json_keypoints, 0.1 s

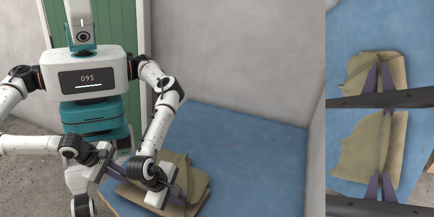R 417 89 871, -6 61 -79, 64 -58 -50, 9. L 562 247 870, -15 54 -83, 64 -58 -50, 11. Base. Camera 1064 25 1533, -83 25 -50, 29 96 1
{"right": {"points": [424.2, 15.6, 965.2, 407.3, 97.7, 878.1, 426.0, 80.5, 863.3]}, "left": {"points": [580.1, 182.6, 969.8, 571.6, 238.2, 862.7, 551.8, 256.2, 878.0]}, "base": [0.0, 0.0, 0.000]}

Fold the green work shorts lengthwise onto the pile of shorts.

{"right": {"points": [425.1, 14.8, 964.2, 409.0, 96.2, 876.5, 426.3, 80.3, 862.8]}, "left": {"points": [581.3, 180.6, 968.9, 572.4, 236.9, 862.3, 554.2, 253.4, 876.4]}}
